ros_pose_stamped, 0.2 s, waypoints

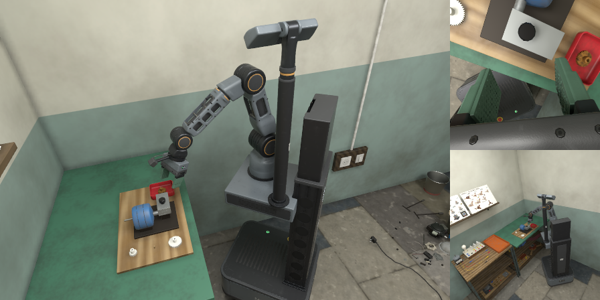R 338 345 198, 24 29 -93, 95 -28 16, 62. Base. Camera -269 1034 931, 38 -74 -56, -91 -42 -6
pose: {position: {x: 0.3381, y: 0.3448, z: 0.1976}, orientation: {x: -0.778, y: -0.598, z: -0.188, w: 0.045}}
gripper: {position: 0.0620}
base: {forward: 0.0000, left: 0.0000, turn_left: 0.000}

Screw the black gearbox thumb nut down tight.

pose: {position: {x: 0.3284, y: 0.3341, z: 0.2093}, orientation: {x: -0.770, y: -0.592, z: -0.232, w: 0.055}}
base: {forward: 0.0000, left: 0.0000, turn_left: 0.001}
